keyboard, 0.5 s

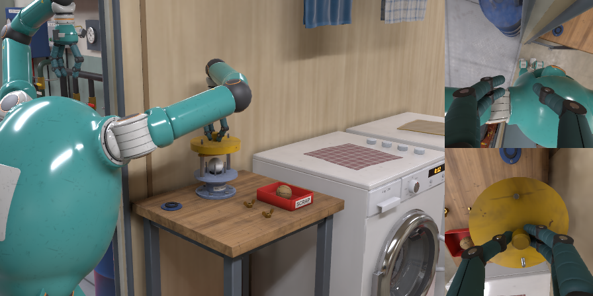R -25 464 1871, -2 100 5, -65 -5 76, 16, tips 0 -17 144, 12 16 146, -12 17 146. L -477 222 1724, 0 100 0, 82 0 -57, 46, tips 0 32 145, 12 -31 147, -12 -31 147. Base. Camera 672, 0 26 97, 100 0 0

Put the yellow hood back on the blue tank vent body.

R> d5 r44 s6 z21 thumb 0 -21 4 index 0 22 3 middle 0 21 3
